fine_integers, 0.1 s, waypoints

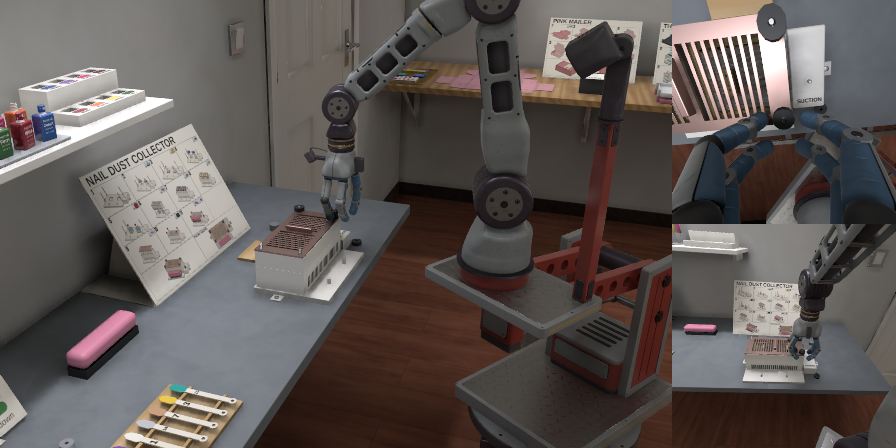R 573 -246 896, 0 1 -100, -88 -48 0, 34, tips 18 -25 146, 18 25 146, -18 21 146, -18 -21 146. Base. Camera 1489 954 1530, -55 -73 -40, -80 60 0
57258,-24590,89615,-26936,15976,168,3366,1801,-2468,14644,1842,2499,14615,-1842,2076,14559,-1842,-2060,14556,0,0,0

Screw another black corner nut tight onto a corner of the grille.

57249,-24642,89614,-26937,15975,167,3269,1840,-2399,14634,1842,2608,14631,-1842,2306,14632,-1842,-2291,14629,-74,-6,2
